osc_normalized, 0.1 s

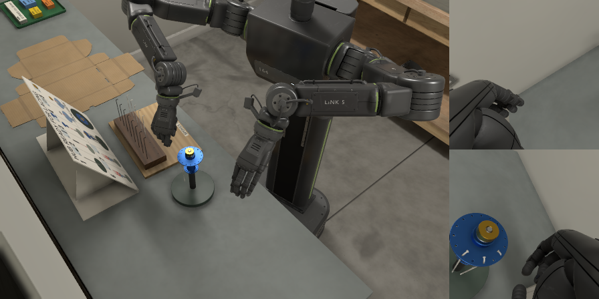R 470 -157 195, -11 -5 -99, 92 36 -12, 5, tips 15 26 91, 15 52 92, 5 36 59, -8 34 52, -18 33 48. L 546 160 347, 0 0 -100, -100 0 0, 81, tips 13 10 103, 18 -89 104, 3 -90 105, -11 -90 102, -24 -88 86. Base. Camera 1070 479 1155, -52 -39 -76, -60 80 0

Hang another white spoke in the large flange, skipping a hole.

[-0.025, -0.089, -0.017, 0.007, -0.014, 0.061, 0.86, 0.000, 0.000, 0.000, 0.000, 0.000, 0.000, 0.000, 0.000, 0.000, 0.000, 0.004, 0.007, 0.000, 0.000, 0.000, 0.000, -0.002, 0.000, 0.000, 0.000, 0.000, -1.00, 0.000, 0.000, 0.000, 0.000, 0.000, 0.000, 0.000, 0.000, 0.000, 0.000, 0.000, 0.000, 0.000, 0.000, 0.000, 0.000, 0.000, 0.000]
